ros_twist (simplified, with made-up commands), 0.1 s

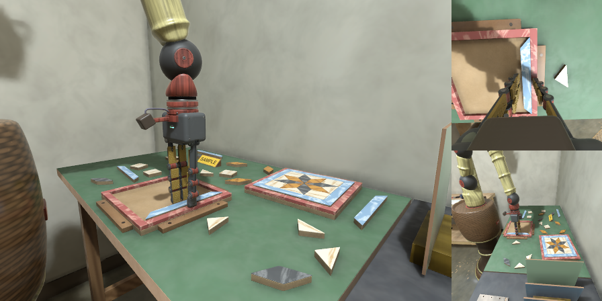R 445 -155 859, 0 0 -100, 7 -100 0, 33. Camera 206 -588 1059, 62 76 -20, 77 -63 0

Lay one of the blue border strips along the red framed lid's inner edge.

twist: {linear: {x: 0.010, y: -0.001, z: 0.010}, angular: {x: 0.00, y: 0.00, z: 0.00}}
gripper: {position: 0.034}
